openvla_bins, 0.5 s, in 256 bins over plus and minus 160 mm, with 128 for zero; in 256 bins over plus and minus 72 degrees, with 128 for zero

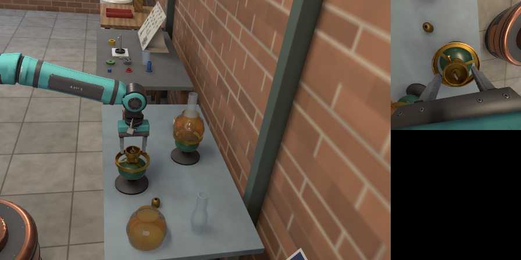R -239 74 1393, -11 84 53, -96 4 -26, 71. Camera 1001, 12 -84 -53

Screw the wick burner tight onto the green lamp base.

128 128 128 128 127 128 107
